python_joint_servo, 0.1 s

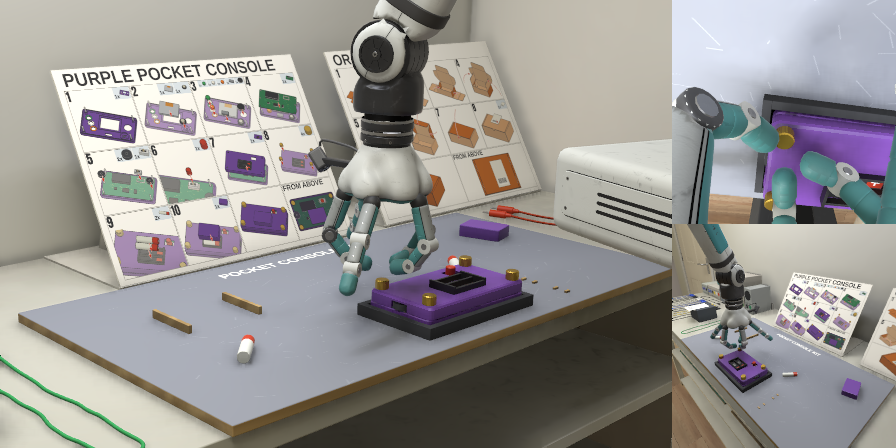R joints -37 27 123 0 29 156, 404 259 67, 0 0 -100, -50 -86 0, 23, tips 0 -20 132, 113 -37 129, 12 16 133, -11 16 132, -113 -37 129. Torso joints 709. Base. Camera -617 859 424, 86 -45 -25, -46 -89 2
arm.servo_j([-0.641, 0.475, 2.154, 0.008, 0.510, 2.731])
arm.gripper.move(0.023)
arm.move_thumb(0.000, -0.020, 0.132)
arm.move_index(0.113, -0.037, 0.129)
arm.move_middle(0.012, 0.016, 0.133)
arm.move_ring(-0.011, 0.016, 0.132)
arm.move_little(-0.113, -0.037, 0.129)
torso.move(0.709)
base.move(0.000, 0.000, 0.000)

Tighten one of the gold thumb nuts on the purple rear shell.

arm.servo_j([-0.642, 0.472, 2.150, 0.006, 0.520, 2.387])
arm.move_index(0.112, -0.037, 0.130)
arm.move_middle(0.012, 0.015, 0.133)
arm.move_ring(-0.011, 0.017, 0.132)
